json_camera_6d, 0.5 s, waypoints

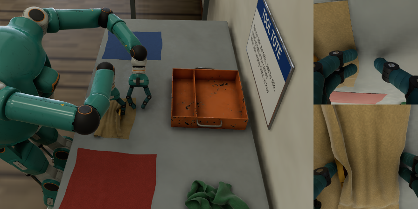R -201 32 1378, 0 70 71, -100 -3 3, 87, tips 0 -50 148, 12 55 147, -12 55 147. L -83 3 1400, -2 97 26, 100 3 -3, 22, tips 0 20 145, 12 -19 147, -12 -19 147. Base. Camera 1022, 0 -70 -71
{"right": {"position": [-0.201, 0.032, 1.378], "rotation": [-0.041, 0.710, -0.703, -0.999, -0.028, 0.031], "gripper": 0.087, "thumb": [0.000, -0.050, 0.148], "index": [0.012, 0.055, 0.147], "middle": [-0.012, 0.055, 0.147]}, "left": {"position": [-0.083, 0.003, 1.400], "rotation": [0.035, -0.257, 0.966, 0.999, 0.030, -0.028], "gripper": 0.022, "thumb": [0.000, 0.020, 0.145], "index": [0.012, -0.019, 0.147], "middle": [-0.012, -0.019, 0.147]}, "base": [0.000, 0.000, 0.000]}

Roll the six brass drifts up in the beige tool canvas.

{"right": {"position": [-0.202, 0.033, 1.378], "rotation": [-0.041, 0.710, -0.703, -0.999, -0.031, 0.027], "gripper": 0.072, "thumb": [0.000, -0.044, 0.148], "index": [0.012, 0.054, 0.147], "middle": [-0.012, 0.054, 0.147]}, "left": {"position": [-0.082, 0.006, 1.403], "rotation": [0.038, -0.258, 0.965, 0.999, 0.027, -0.032], "gripper": 0.021, "thumb": [0.000, 0.021, 0.145], "index": [0.012, -0.017, 0.147], "middle": [-0.012, -0.019, 0.147]}, "base": [0.000, 0.000, 0.000]}
